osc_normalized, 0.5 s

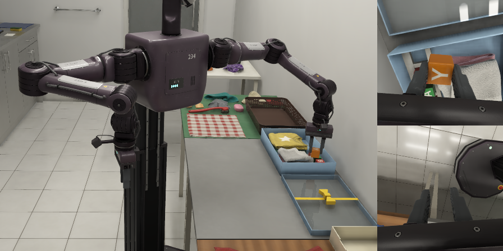R 282 -339 1011, 0 0 -100, -94 34 0, 30. L 362 585 917, 0 0 -100, -78 -63 0, 34. Base. Camera 1364 -986 1705, -72 60 -37, 63 78 4

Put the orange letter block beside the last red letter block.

[0.002, 0.001, 0.000, 0.000, 0.000, 0.000, 0.45, 0.148, 0.263, -0.172, 0.009, 0.000, 0.396, 0.47, 0.000, 0.000, 0.000]
